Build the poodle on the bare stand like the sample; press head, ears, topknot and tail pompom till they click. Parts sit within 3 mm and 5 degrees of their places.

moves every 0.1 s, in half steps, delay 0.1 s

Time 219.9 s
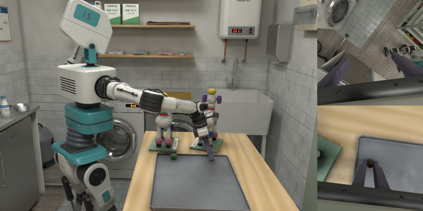C515 R565651565533594498493500400015e492566515 L377549759500600500568500427128e392498687

hold
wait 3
R500476500
R499448502500498500500
R498424506499490502500
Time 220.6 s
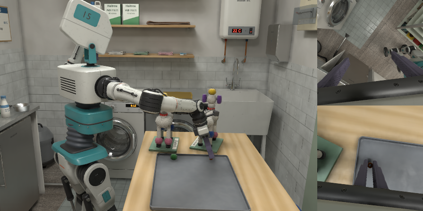C515 R565645565534594498494500400015e491566514 L378549759500600500568500427128e392498687

R498410514501478504500
R494404538500464508500
R490400560499454510500
R487396569497448510500
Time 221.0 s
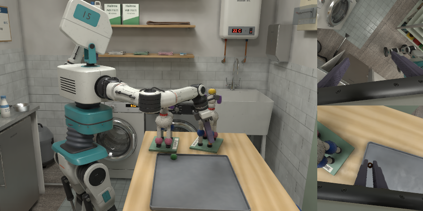C515 R564624573528596506519500402015e492566515 L377549759500600500568500427128e392498687

R487392567498444508500
R489390563499444502500
R490390560501446498500
R495400561503450497500
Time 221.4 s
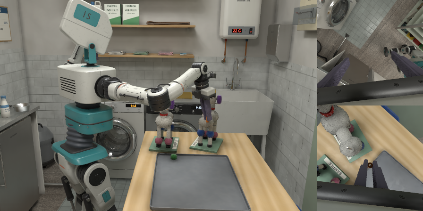C515 R561600587522596515557500418015e501564524 L377549759500600500568500427128e392498687

R501416565506454495500e538480547
R507448565506462495500e529480541
R509480557504472495500
R509512538503478497500
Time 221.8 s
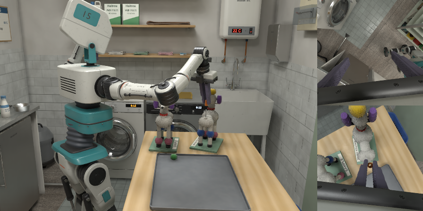C515 R562588601519595524578500438015e509561533 L377549759500600500568500427128e392498687

R504528520505484497500
R502522507503490499500
hold
R500500500500500500500
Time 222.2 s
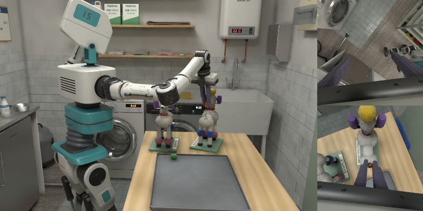C515 R562592603518594527583500445015e508562532 L377549759500600500568500427128e392498687

hold
R501502498
R500512500
R498524499501502498500
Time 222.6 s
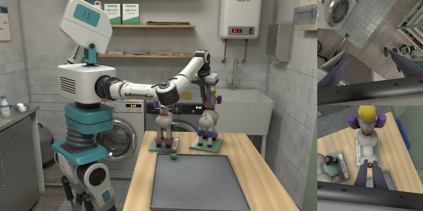C515 R562593603518594528583500445015e508562532 L377549759500600500568500427128e392498687

R498526499
R500524500
R500532500
R500542500
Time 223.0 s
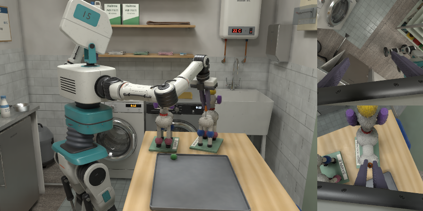C515 R562599603519594527583500444015e506563530 L377549759500600500568500427128e392498687

R500540500
R500530500
R500516500
hold
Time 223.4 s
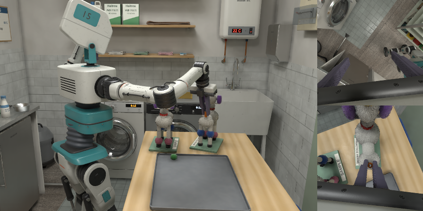C515 R562605603519594528583500444015e505564528 L377549759500600500568500427128e392498687

hold
hold
R500502500500500500510
hold
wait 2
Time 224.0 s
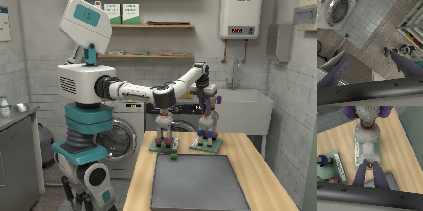C515 R562606603519594528583500444025e505564528 L377549759500600500568500427128e392498687

R502498501
hold
R500498500
hold
R500486500
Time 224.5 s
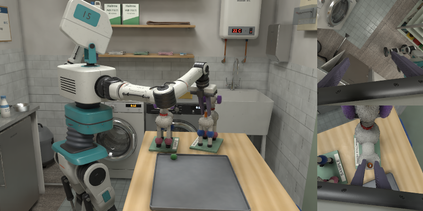C515 R562605603519594528583500444025e505564528 L377549759500600500568500427128e392498687

R500462500
R499446497499498502518
R494442492499494502500
R489456482497492501500
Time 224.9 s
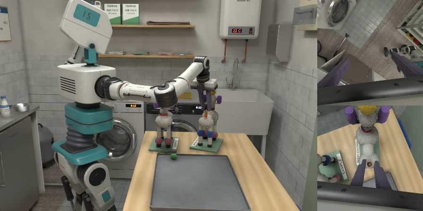C515 R562595602518594528584500446032e507563530 L377549759500600500568500427128e392498687

R479486466497490501500
R467520452497488501500
R458550441497482503500
R446568437497476503500
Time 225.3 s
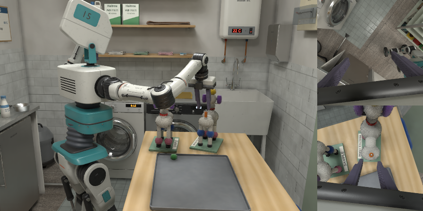C515 R555598593514595527589500454043e500564522 L377549759500600500568500427128e392498687

R436578438497470501500e427520437 Le498500499
R426582443497466501500e420522440
R419582452499464502500e416518447
R414580454502462501500e414514454
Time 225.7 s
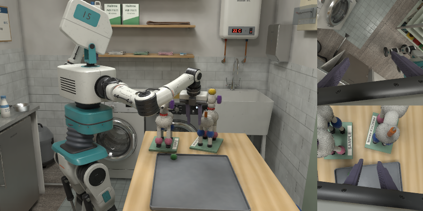C515 R540616580507596529597500477043e483568509 L378549759500600500568500427128e391498687

R411578455504458501500e410514459
R417574457504460501500
R432566464506462500500
R451558474504468501500
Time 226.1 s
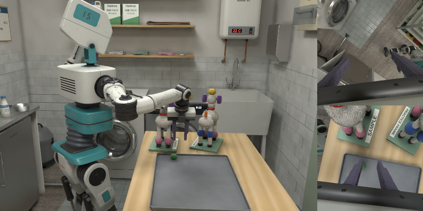C515 R522632571498594533600499507043e465571502 L377549759500600500568500427128e391498687

R471546485502476501500
R487532494502486501500
hold
R500502500499498502500
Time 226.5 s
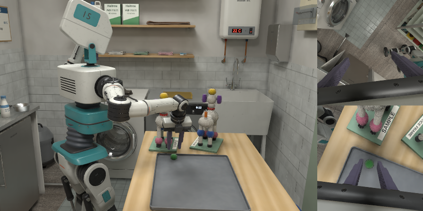C515 R518639569494594534598499519043e462571501 L378549759500600500568500427128e391498687

hold
hold
R500516500e500506500
R500536500498500499500e504508501
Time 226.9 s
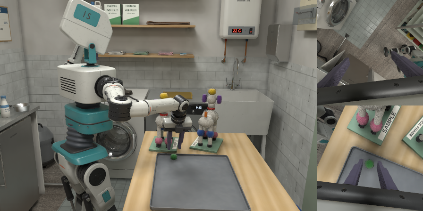C515 R518640569493594534598500519043e463571501 L377549759500600500568500427128e391498687

R502548501
R500550500
R498540499
R500528500
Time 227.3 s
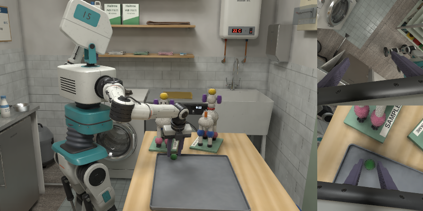C515 R518650570493594533598500519043e465571502 L378549759500600500568500427128e391498687

R500514500
hold
hold
R501500498500500500476
hold
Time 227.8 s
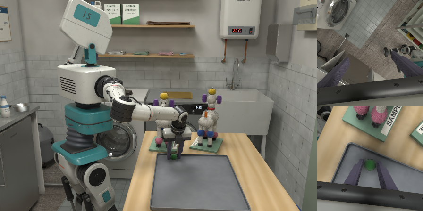C515 R518652570493594533598500519043e465571502 L377549759500600500568500427128e391498687

R500500500
hold
hold
hold
hold
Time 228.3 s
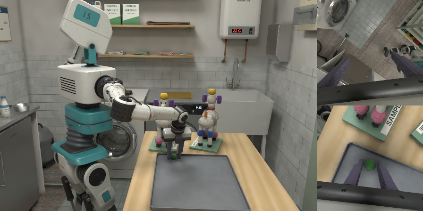C515 R518652569493594533598500519033e465571502 L377549759500600500568500427128e391498687

hold
hold
hold
hold
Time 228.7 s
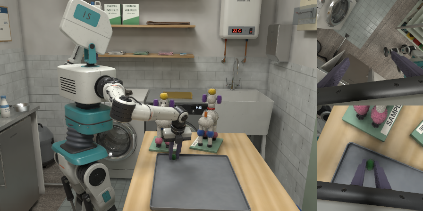C515 R518652569493594533598500519023e465571502 L377549759500600500568500427128e391498687

hold
R500476500
R500450500e487502496
R503426503500504500500e487504496
R510412507500508500500e498504499
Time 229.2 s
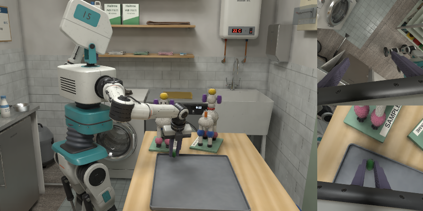C515 R518645569494594533598500519023e463571502 L377549759500600500568500427128e391498687

R528410519499512502500
R549416532499516502500
R567418546500520500500
R576418553500522500500
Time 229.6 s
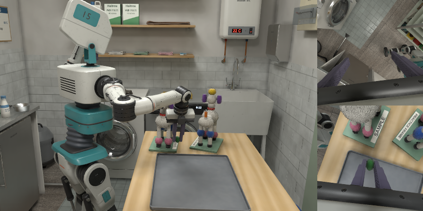C515 R526626574497594533600500509023e473570505 L377549759500600500568500427128e391498687

R572412552500524500500
R566408550501524498500
R564404549501522498500
R566408552500522500500
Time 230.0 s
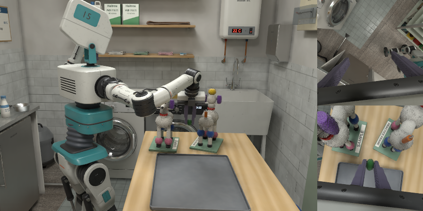C515 R541606586503594533600500491023e491566515 L377549759500600500568500427128e391498687

R568422557500522500500
R570438558501522498500
R563464553501518498500
R551490543501514498500
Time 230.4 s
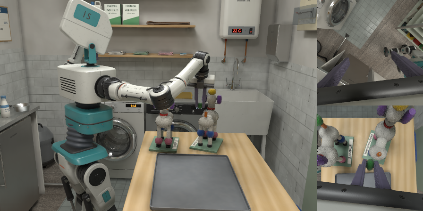C515 R556590598507594533597501475023e507563530 L378549759500600500568500427128e391498687

R533514527501512498500e512492521
R517526514501508498500
R505518504501504498500
hold
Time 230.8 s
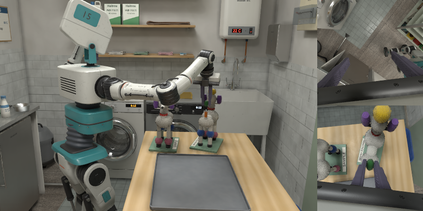C515 R562593603510594532595500468023e508562532 L377549759500600500568500427128e391498687

R500502500
hold
R500502500
R500512500
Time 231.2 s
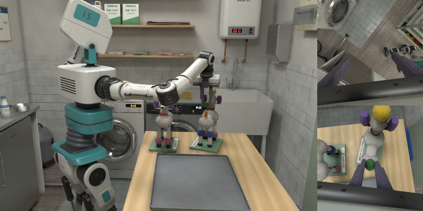C515 R562593603511594532595500468029e508562532 L377549759500600500568500427128e391498687

R500522500
R501524498
R501520498501500498500
R500520500
